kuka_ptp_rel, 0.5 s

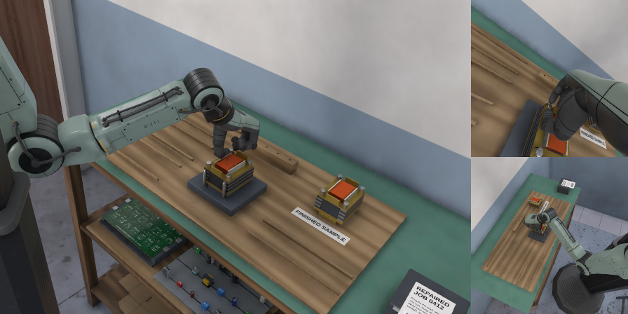R joints 79 8 103 14 -76 -22, 252 -511 88, 0 0 -100, 57 -82 1, 6, tips 22 39 129, 24 74 131, 8 52 90, -14 48 80. Torso joints 752. Base. Camera -632 -324 744, 79 -18 -59, -16 -98 9

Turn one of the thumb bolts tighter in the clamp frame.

GRIP(0.0)
SET_thumb({thumb_x 1.6, thumb_y 7.3, thumb_z -3.1})
SET_index({index_x 0.9, index_y -9.9, index_z -3.0})
SET_middle({middle_x 0.0, middle_y 0.0, middle_z -1.6})
SET_ring({ring_x 0.0, ring_y 0.0, ring_z -1.5})
